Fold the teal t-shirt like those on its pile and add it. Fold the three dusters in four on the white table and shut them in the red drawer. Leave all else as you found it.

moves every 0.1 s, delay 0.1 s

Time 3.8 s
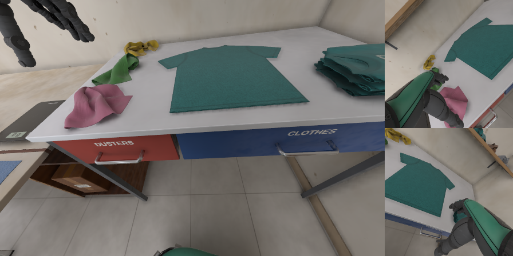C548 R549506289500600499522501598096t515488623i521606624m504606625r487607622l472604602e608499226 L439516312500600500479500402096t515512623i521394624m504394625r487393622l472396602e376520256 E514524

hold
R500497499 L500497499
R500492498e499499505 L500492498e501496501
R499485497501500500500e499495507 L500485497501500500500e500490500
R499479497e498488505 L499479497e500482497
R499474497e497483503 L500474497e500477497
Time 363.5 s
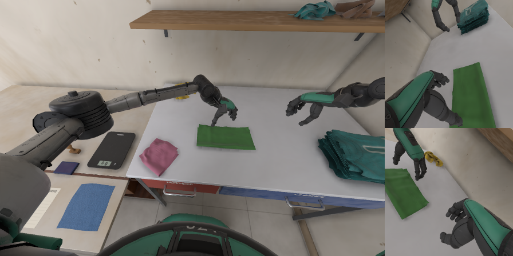C550 R598594336500600500466500594039t515520624i521574625m504574625r487575622l473577609e626534232 L532611350500600500408501462091t515506625i521401626m504401625r488401622l473402606e434557304 E506546

L507518491500517500500
L506518492500517499500
L506518493500517499500
L505518494500516499500
L505517495500516500500
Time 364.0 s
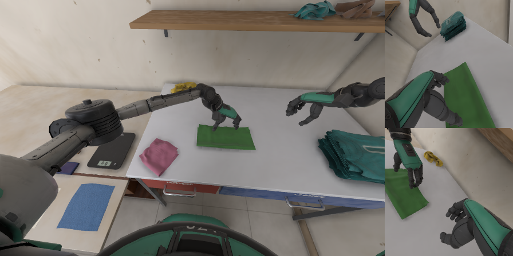C550 R598594336500600500466500594039t515520624i521574625m504574625r487575622l473577609e626534232 L535620346501600500401501489091t515506625i521401626m504401625r488401622l473402606e439562303 E506546

L503518495500516500500
L503518496500511500500
L502519497
L502517498
L501515498
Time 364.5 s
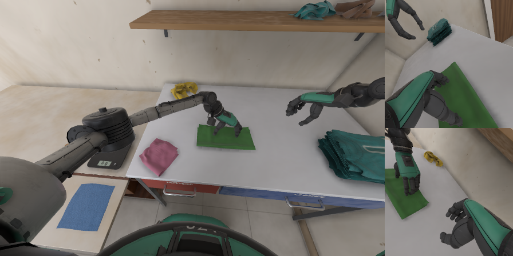C550 R598594336500600500466500594039t515520624i521574625m504574625r487575622l473577609e626534232 L536629344501600499400501507091t515506625i521401626m504401625r488401622l473402606e446566301 E506546

L500512500
L500509500e502501499
L500506500e501499500
L500504500
hold
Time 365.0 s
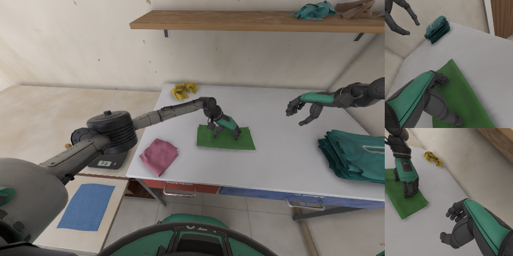C550 R598594336500600500466500594039t515520624i521574625m504574625r487575622l473577609e626534232 L537634344501600499400501507091t515506625i521401626m504401625r488401622l473402606e448568300 E506546

Lt500499500
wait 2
Lm500501500r500503500l500501501
R500500500 Lt500491502i500504501m500503501r500506500l500503502
Lt500483502i500508501m500505500
Lt500479502i500510501m500506500
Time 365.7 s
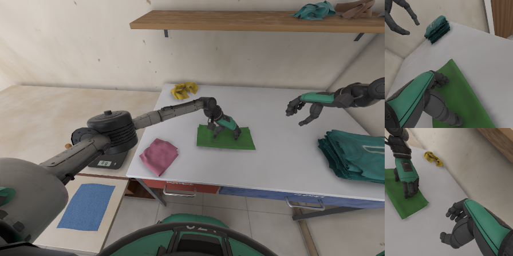C550 R598594336500600500466500594039t515520624i521574625m504574625r487575622l473577609e626534232 L537634344501600500400501507090t515506624i521402626m504401625r488404622l472403606e448568300 E506546

Lt501472501i500512501m500508500
L500503499500500499500t501475499i500511500m500507500r500502500l500501500
Lt502480498i500508500m500506500r500504500l500501501
Lt502489497i500505499m500505500r500505500l499502501
L500504500t502487495i500515497m500515499r500506500l499501500
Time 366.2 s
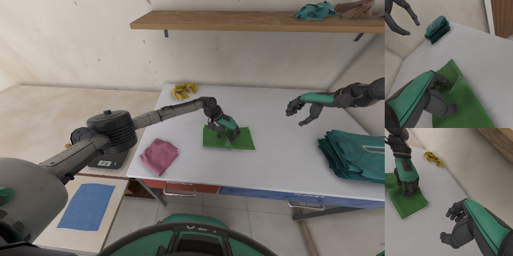C550 R598594336500600500466500594039t515520624i521574625m504574625r487575622l473577609e626534232 L537634344501600500400501507047t515477626i521418627m504412625r488408622l473409609e448568300 E506546

Lt501497498i500509498m500510499r500504500l500502500
Lt499514501i500496500m500499500r500500499l500501500
Lt499527503i500483501m500489501r500497500
Lt499527502i500482501m500488501
Lt500523500i500488499r500498500l501500500
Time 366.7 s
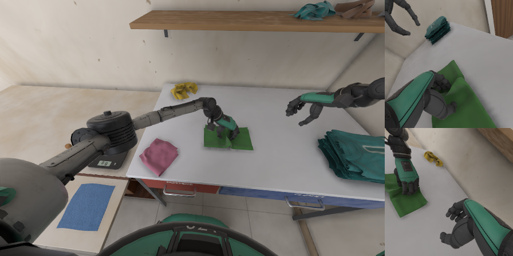C550 R598594336500600500466500594039t515520624i521574625m504574625r487575622l473577609e626534232 L537634344502600500400502507045t515479624i521420626m504417625r488412621l472411609e448568300 E506546

Lt500517499i500497500m500498500
Lt501512498
Lt501501500i500503500m500503500r500502500l499500500
Lt501495500i500503500
Lt500493501i500503500
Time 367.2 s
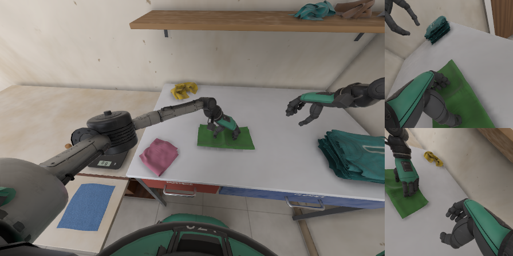C550 R598594336500600500466500594039t515520624i521574625m504574625r487575622l473577609e626534232 L537634344501600500400501507078t515503624i521410626m504411625r488410621l473411609e448568300 E506546

Lt500493501
Lt500496501i500499500r500502500l500502500
Lt501488501i500504500m500503500r500505500l500505500
Lt501479500i500508500m500505500
Lt501474498i500511499m500506499
Lt502475497i500511499m500507499r500504500l500503500
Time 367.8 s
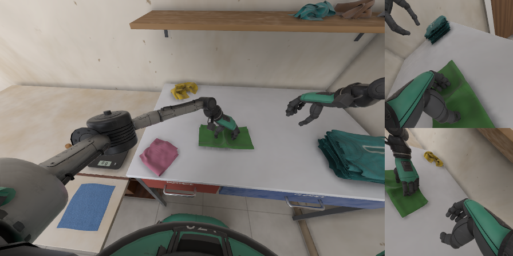C550 R598594336500600500466500594039t515520624i521574625m504574625r487575622l473577609e626534232 L537634344501600500400501507063t515493625i521416626m504415625r488416622l472415609e448568300 E506546

Li500510498m500510499r500509500l500508500
Lt501495500i500507500m500509500r500512500l500511500
Lt499502501i500505500m500507500r500511500l500510500
Lt499504501m500505500r500508500l500508500
Lt499505501i500501500m500502500r500503500l500503501
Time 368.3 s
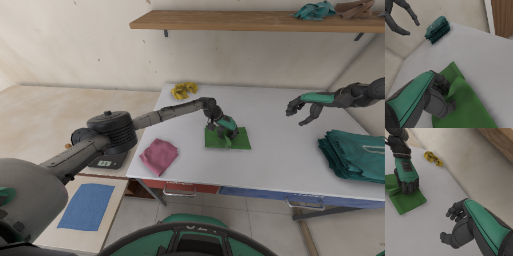C550 R598594336500600500466500594039t515520624i521574625m504574625r487575622l473577609e626534232 L537634344501600500400501507027t516470623i521429625m504427624r488428622l472426609e448568300 E506546

Lt499510501i500495501m500496501r500495500l500496501
Lt499514502i500490501m500491501r500489500l501491500
Lt500515502i500489501m500490501r500489500l501487500
Lt500514501i500490500m500492500r500491500l501492499
Lt501512500i500495500l500495500
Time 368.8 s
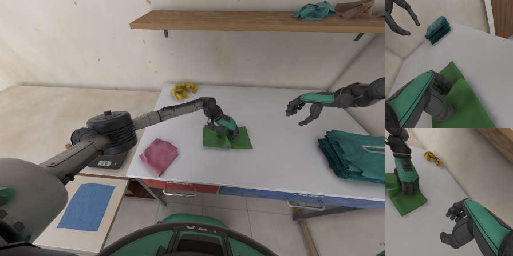C550 R598594336500600500466500594039t515520624i521574625m504574625r487575622l473577609e626534232 L537634344501600500400501507044t515481624i521422626m504421625r488422622l473421610e448568300 E506546

Lt501510500i500499500m500499500r500498500
Lt501508500
Lt501499500i501500500r500504500l500504500
Lt501490500i500502500m500501500r500505500l500505500
Lt501481498i500507499m500503499
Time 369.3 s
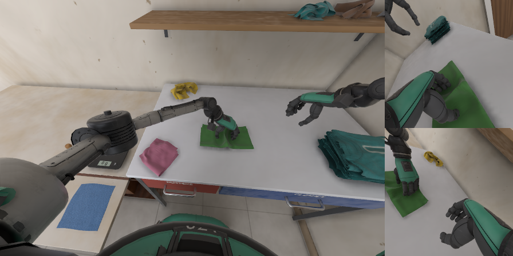C550 R598594336500600500466500594039t515520624i521574625m504574625r487575622l473577609e626534232 L537634344501600500400501507058t515491624i521418626m504418625r488418622l473417610e448568300 E506546

Lt502473496i500511499m500506499
Lt502472494i500514498m500508499r500502500l500502500
Lt501483496m500508499r500505500l500505500
Lt499518503i500496501m500500501r500500499l500500499
Li500490502m499496502r500498500l500498500
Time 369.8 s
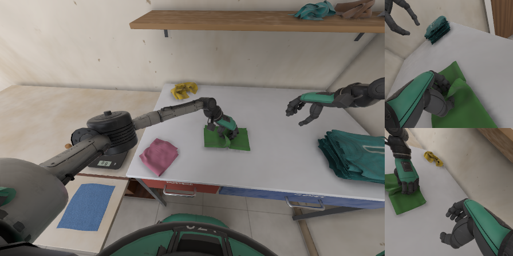C550 R598594336500600500466500594039t515520624i521574625m504574625r487575622l473577609e626534232 L537634344501600500400501507016t517460619i521431624m504426624r488424622l473422610e448568300 E506546

Li500489502m499495502r500497500l500497500
L499502500500500500500t500510501i500492500m499496501
Lt500507501i500495500
L500500500t500506501
Li500502500
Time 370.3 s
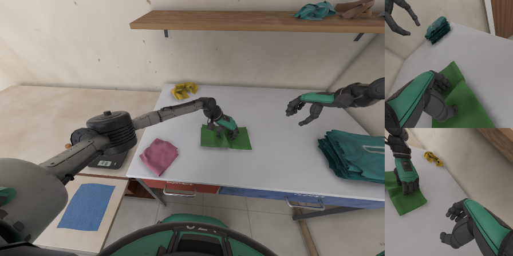C550 R598594336500600500466500594039t515520624i521574625m504574625r487575622l473577609e626534232 L537634344502600500400502507046t515482624i521420625m503422626r488423622l472421609e448568300 E506546

Li500504500m501500500
Lm501501500
Li500502500
Lr500499500l500499500
L499502500
L499504500t500501500i500502500m500502500r500501500l500501500
Lt500498500r500505500l500505500
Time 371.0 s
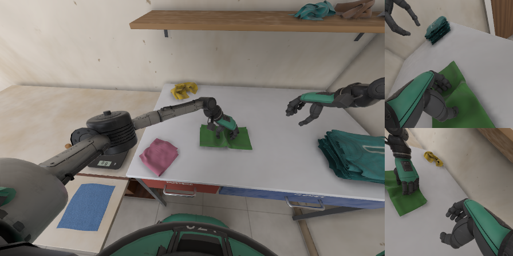C550 R598594336500600500466500594039t515520624i521574625m504574625r487575622l473577609e626534232 L537634344502600500400502507048t515485625i521423626m504422626r488422622l472420609e448568300 E506546

L498504500t501491499i500505499m500503499r500506500l500506500
Lt501481497i500509498m500505498r500506500l500505500
L499504500499500499500t502472494i500513497m500507498l500503500
Lt503473492i500513497m500508498r500504500l500504500
L501502500500500499500t502483495i500510498m500508499r500505500l500505500
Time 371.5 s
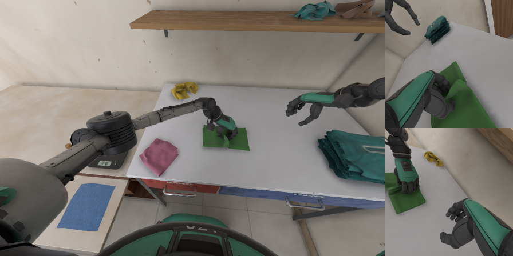C550 R598594336500600500466500594039t515520624i521574625m504574625r487575622l473577609e626534232 L537634344502600500400502507017t516464621i521435623m504429623r488429622l472427609e448569300 E506546

Lt501493498i500507499m500507500r500506500l500507500
Lt499501502i500503501m500504501r500506500l500506500
Lt499502502i500503501m500503501r500505500l500505500
Lt499503502r500505500l500505500
Lm500503501r500504500l500504500
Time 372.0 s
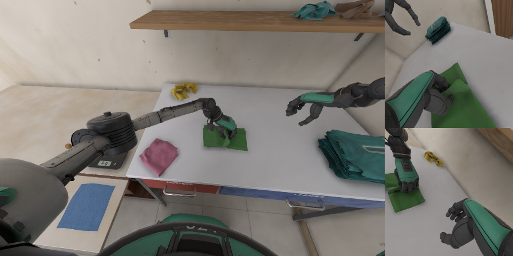C550 R598594336500600500466500594039t515520624i521574625m504574625r487575622l473577609e626534232 L537634344503600500400503507003t517457620i521441624m504437624r488438622l472436609e448569300 E506546

L498502500500500500500t500502501m500502500r500504500l500504500
Lt500498500i500503499m500503500
hold
Lt501491497i499506498m500504499r500501500l500501500
L499501500499500500500t501490496i499507498m500504499r500501500l500501500
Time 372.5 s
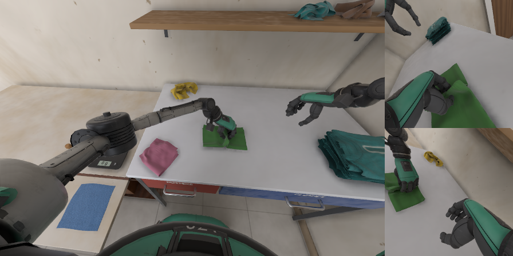C550 R598594336500600500466500594039t515520624i521574625m504574625r487575622l473577609e626534232 L537634344503600500400503507002t516458621i521442624m504440624r488442622l472440609e447569300 E506546

Lt502485493i499511496m500505498
Lt502484493m500505498r500502500l501501500
Lt502482492i500513496m500506498l501502500
L500500500
L500500500500500499500t502481491i500514495m500506498r500501500
Li499515495m500507498r500502500l500502500
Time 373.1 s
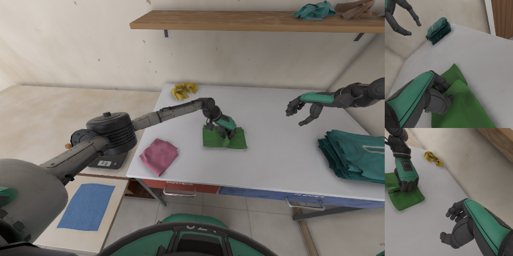C550 R598594336500600500466500594039t515520624i521574625m504574625r487575622l473577609e626534232 L537634344503600499400503507000t516457621i521442624m504442624r488445622l473443609e447569300 E506546

Lt502480491i499515494
Lm501507498r500502500
Lt502479490i499516494m501507497r500502500l500502500
Lm501508497
Lt502479490
Lr500501500
Lt502478489i499517493l500501500
L499499500501500501500
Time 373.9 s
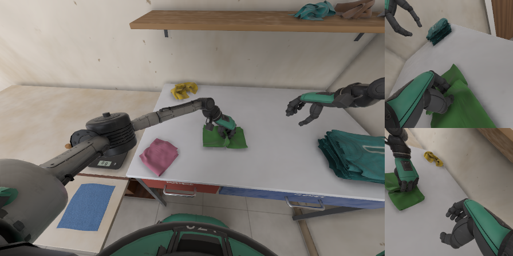C550 R598594336500600500466500594039t515520624i521574625m504574625r487575622l473577609e626534232 L537634344504600499400504507000t516457622i521443625m504444625r488448622l473446609e447569299 E506546

L499493500501500502500
L500487500500500503500
L500481500500500503500
L501479499
L500478500
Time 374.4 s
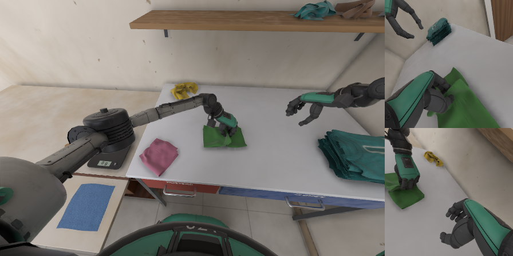C550 R598594335500600500466500594039t515520624i521574625m504574625r487575622l473577609e626534232 L537629344501600500400501507000t516457622i521443625m504444625r488449622l473447609e446567301 E506546

L500477500500499501500
L499474500m500508496
L500474499500498500500e494486506
L500474500
L500475499499498500500
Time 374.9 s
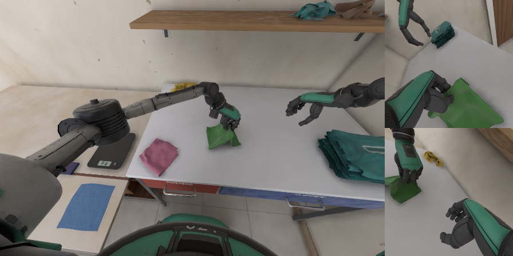C550 R598594336500600500466500594039t515520624i521574625m504574625r487575622l473577609e626534232 L537617344500600500400500505000t516457622i521443625m503445624r488449622l473447609e444562303 E506546

L500475499499497500500m501507497
L500476498500496500500
L500476497500496500500
L501477495500496500500t502477489r500501500
L502477495500496501500
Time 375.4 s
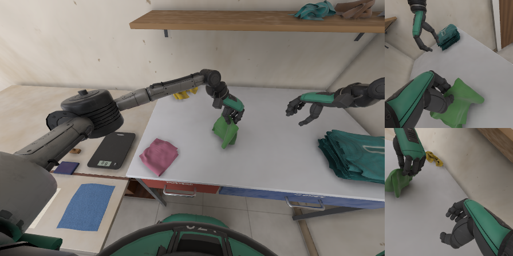C550 R598594335500600500466500594039t515520624i521574625m504574625r487575622l473577609e626534232 L537604343500600500400500499000t516457622i521443625m504445625r488449622l473447609e441556304 E506546

L502481494500497501500i499518493
L502488496500498500500m501508497l500501500
hold
L500499500
Lm500509496r500501500
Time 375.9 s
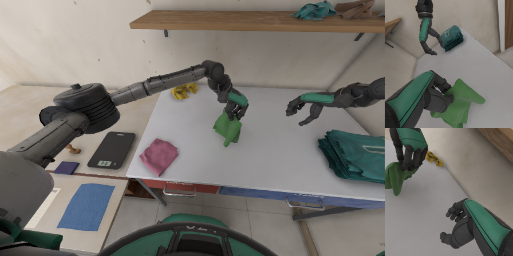C550 R598594336500600500466500594039t515520624i521574625m504574625r487575622l473577609e626534232 L538598341500600500400500495000t517457622i521443626m504445625r488450622l472448609e439553305 E506546

hold
Lt502476489
Li498519492
Lt502476488l500501500
Lr500501500
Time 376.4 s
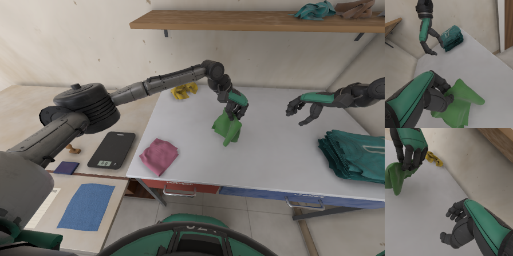C550 R598594336500600500466500594039t515520624i521574625m504574625r487575622l473577609e626534232 L538598341500600500400500495000t515456622i518442626m503445625r488450622l473448609e439553305 E506546

Lt504476488
Li503520492m501508496
hold
hold
hold
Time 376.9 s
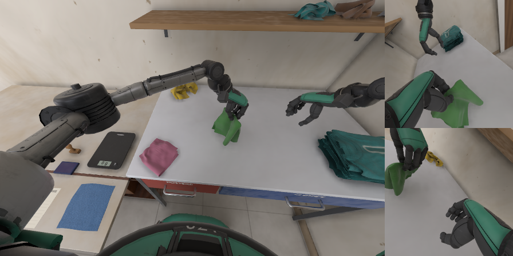C550 R598594336500600500466500594039t515520624i521574625m504574625r487575622l473577609e626534232 L538598341500600500400500495000t515456622i517442626m503446625r488451622l472449609e439553305 E506546

hold
hold
hold
hold
hold
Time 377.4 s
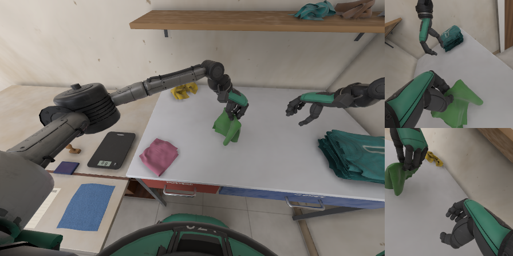C550 R598594336500600500466500594039t515520624i521574625m504574625r487575622l473577609e626534232 L538598341500600500400500495000t515456622i517442626m503446625r488451622l472449609e439553305 E506546

hold
hold
hold
L502502493500498494500
L505504486501496489500e480511495
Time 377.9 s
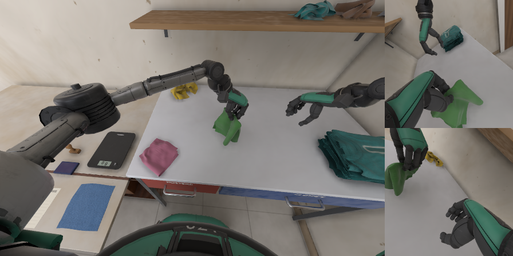C550 R598594336500600500466500594039t515520624i521574625m504574625r487575622l473577609e626534232 L538598341501600500400501495000t515456622i517442626m503446625r488451622l472449609e439553305 E506546

L503507481501495485500e473516492
L497509480501495484500e469517490
L484519480501497483500e458526482
L472527481502499482500
L465531482502500484500
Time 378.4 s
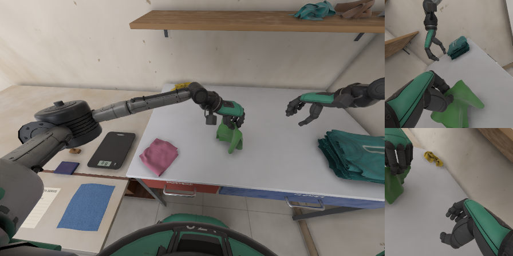C550 R598594335500600500466500594039t515520624i521574625m504574625r487575622l473577609e626534232 L536604332526596503404527489000t515456622i517442626m503446625r488451622l472449609e425561301 E506546

L465531482501500487500
L467531482500500491500
L468531482500500494500
L468529482500500497500
L469527483
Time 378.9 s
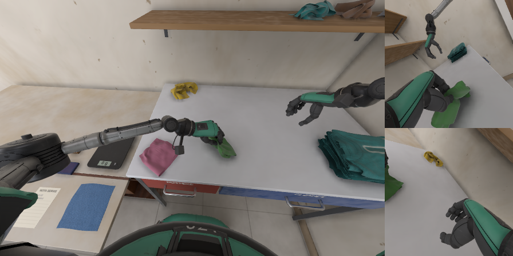C550 R598594335500600500466500594039t515520624i521574625m504574625r487575622l473577609e626534232 L520619323543590505411544490000t515456622i517442626m503446625r488451622l472449609e405573285 E506546

L471524484
L474520484
L477514487
L481509489500500500500e486496487
L488505494
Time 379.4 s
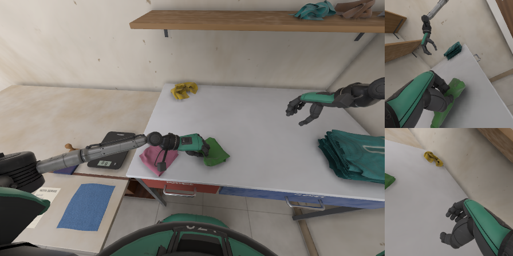C550 R598594335500600500466500594039t515520624i521574625m504574625r487575622l473577609e626534232 L507629315544590505411544490000t515456622i517442626m503446625r488451622l472449609e395575274 E506546

hold
L500500499
hold
hold
hold
L499499499499499505500t503479490i503519493m501507497r500499500
